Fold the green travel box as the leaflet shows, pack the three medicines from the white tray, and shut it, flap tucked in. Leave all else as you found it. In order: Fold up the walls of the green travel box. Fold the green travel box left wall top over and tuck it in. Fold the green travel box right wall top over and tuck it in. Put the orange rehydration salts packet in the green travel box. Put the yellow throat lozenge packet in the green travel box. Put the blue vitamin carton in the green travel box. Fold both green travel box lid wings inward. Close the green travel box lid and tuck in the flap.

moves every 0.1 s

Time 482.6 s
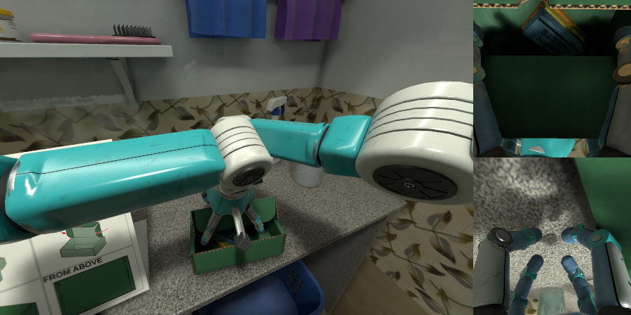C529 R487589345476597506416483449035t500476623i523500623m500524623r476500624e548519290 L496575322490589544446532422126t500579620i584500617m500437623r437500624e438521265 E488530

Li498500501
hold
Ri505500501 Lt500498501
L501498498t500499500
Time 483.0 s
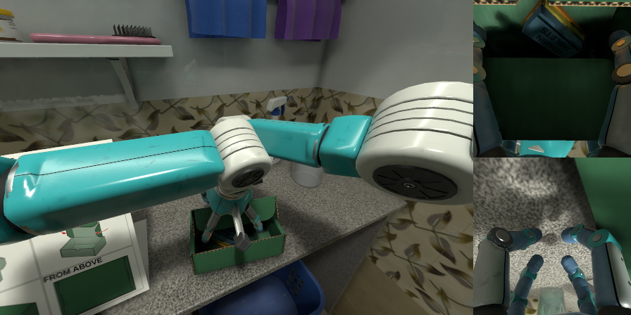C529 R487589345476597506416483449035t500476623i523500623m500524623r476500624e548519290 L496575322490589544446532422125t500576621i583500617m500437623r437500624e438521265 E488530

L502499493499501500500t500500499
Ri505500500 L503499489498501500500t500501499
Ri504500500 L503498488497500499500
L503497488497500499500t500497502e498500500
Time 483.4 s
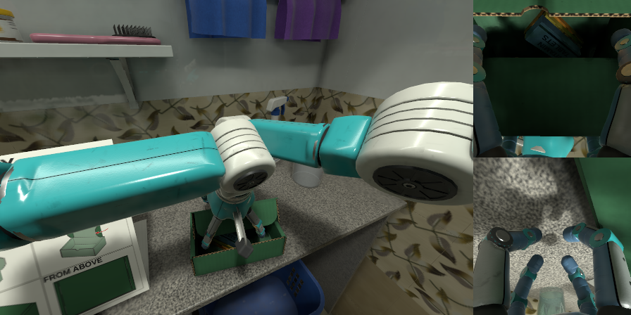C529 R487589345476597506416482449035t500476623i525500623m500524623r476500624e548520290 L497575318490590542446531422126t500578619i582500617m500437623r437500624e437522264 E488530

L503497488497500499500t500494503e498500501
L503497488497500499500t500492504i499500501
Ri501500501 L503497488497500499500t500493504
L504497488497500500500
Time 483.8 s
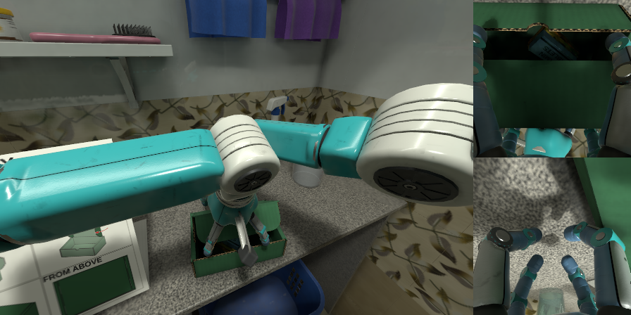C529 R487589345476597506416483449035t500476623i526500623m500524623r476500624e548520290 L498574313491592538446528420122t500572623i582500618m500437623r437500624e436523264 E488530

L504498488497500500500t500499500
Ri499500500 L503498489t500507496i499500500
L501498494499500499500t500513493
L500499498t500511495
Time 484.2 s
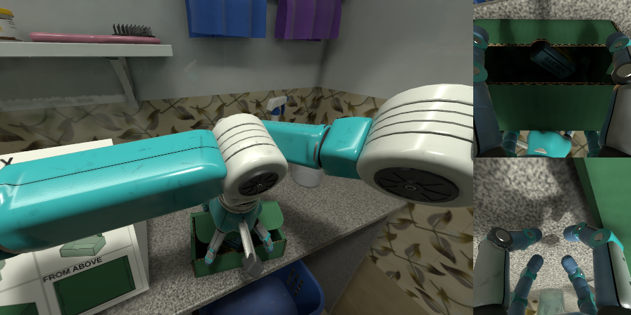C529 R487589345476597506416483449035t500476623i525500624m500524623r476500624e548520290 L499573309492593535447526419126t500576621i581500618m500437623r437500624e436523264 E488530

Lt500506498
Lt500501500
Ri499500500 L501496498498500500500
L501489497491500498500
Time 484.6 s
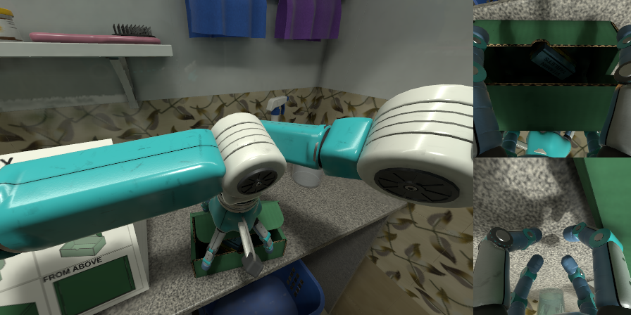C529 R487589345476597506416483449035t500476623i525500624m500524623r476500624e548520290 L500573309492594534447525419126t500582618i581500618m500437623r437500624e436523264 E488530

L500483498485500496500
L500483501484501496500
L500485502484501496500
L500486502483500496500
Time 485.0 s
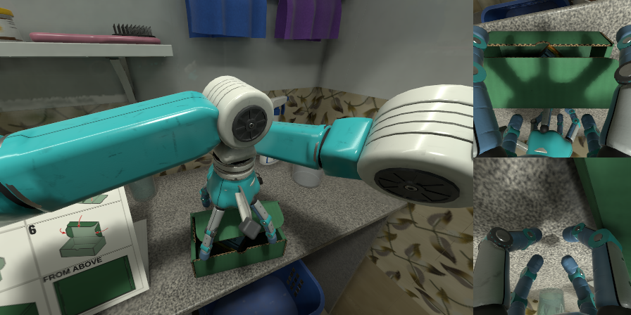C529 R487589345476597506416483449035t500476623i524500624m500524623r476500624e548520290 L500567309497599514447510416126t500582618i581500618m500437623r437500624e438519267 E488530

L499486502484500496500
L499486502484500496500
L499488502486500496500
L500493501493500498500
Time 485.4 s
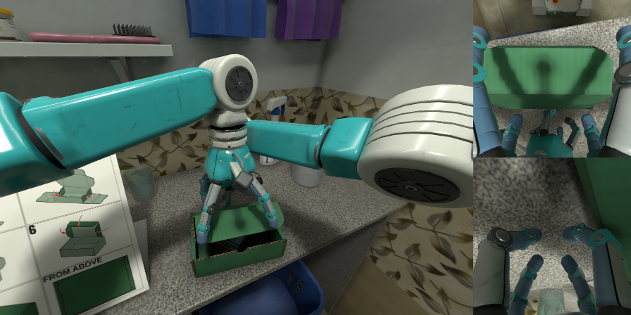C529 R487589345476597506416483449035t500476623i524500624m500524623r476500624e548520290 L499561310503599487447490416126t500582618i581500618m500437623r437500624e442514270 E488530

hold
L500498499500500500500
hold
Lt500488505i490500505m500512501r510500501
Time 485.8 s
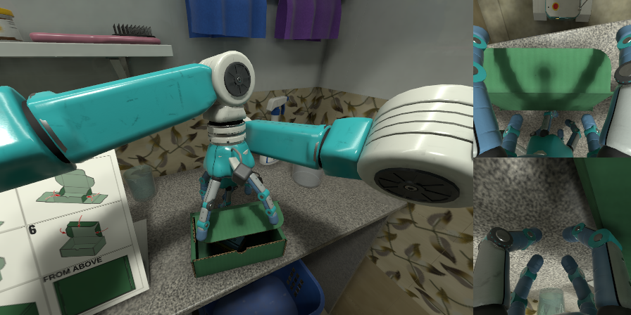C529 R487589345476597506416483449035t500476623i524500624m500524623r476500624e548520290 L499561310504599485447489416126t500582619i581500618m500437623r437500624e443513270 E488530

Lt500483507i483500507m500517502r516500502
Lt500483506i481500506m500516501r515500501
Lt500486504i483500505m500512500r512500500
Lt500490502i486500503m500508499r508500499
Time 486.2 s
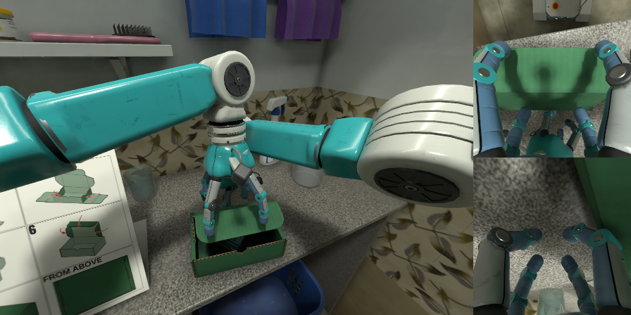C529 R487589345476597506416483449035t500476623i524500624m500524623r476500624e548520290 L499561310504599485447489416094t500562626i561500625m500455624r453500625e443513270 E488530

Lt500491501i488500501m500505499r507500498
Lt500492500
Lt500491499i494500499r502500499
Lt500490498i494500499
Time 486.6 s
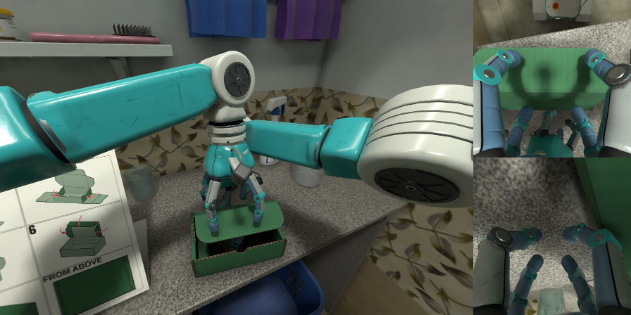C529 R487589345476597506416483449035t500476623i524500624m500524623r476500624e548520290 L499561310504599485447489416081t500553626i551500626m500458623r459500623e443513270 E488530

Lt500489497i494500499
Li494500498
Li494500498
hold
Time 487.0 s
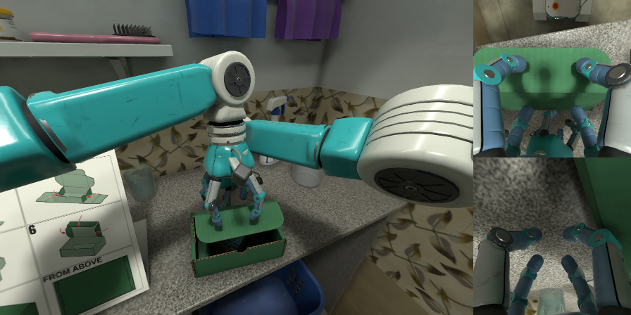C529 R487589345476597506416483449035t500476623i524500624m500524623r476500624e548520290 L499561310504599485447489416070t500542623i544500624m500458623r459500623e443513270 E488530

L500500499502500501500
L500504498506500502500
L500508498510500502500
L500509500512500502500
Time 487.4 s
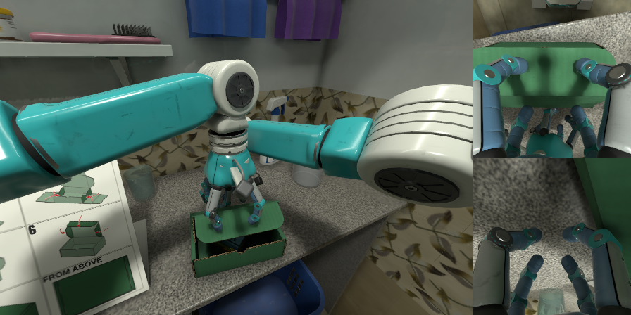C529 R487589345476597506416482449035t500476623i524500624m500524623r476500624e548520290 L499563310502600493447495415070t500542623i542500623m500458623r459500623e441516269 E488530

L500508502511500503500
L499508502510500503500
L499506502508499502500i499500500
L500503501i497500500
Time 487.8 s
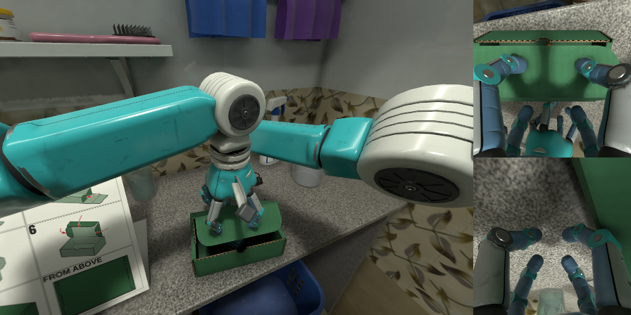C529 R487589345476597506416483449035t500476623i524500624m500524623r476500624e548520290 L499567311498600509447507415070t500542623i543500623m500458623r459500623e439518267 E488530

Li496500500
Li495500500
Ri500500499 Li494500500
L499501500502500501500i494500499
